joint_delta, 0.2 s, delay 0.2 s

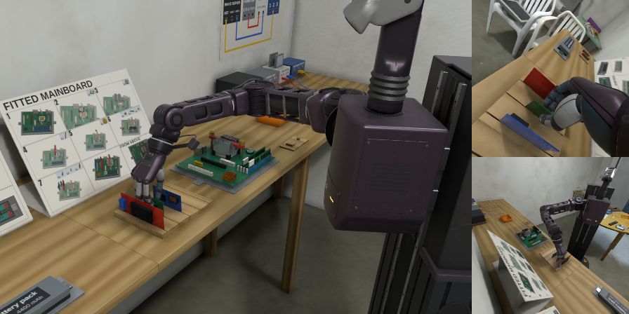R joints 71 58 -77 98 91 -58 -21, 502 -192 58, -6 -7 -100, 54 84 -9, 17, tips 13 25 104, 20 54 106, 5 54 105, -8 33 56, -18 33 50. Torso joints 603. Base. Camera 317 779 651, -1 -90 -43, -100 -1 5

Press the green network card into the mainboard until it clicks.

R499499499501498501501491t500505500i500494500m500495500r500501500l501500500
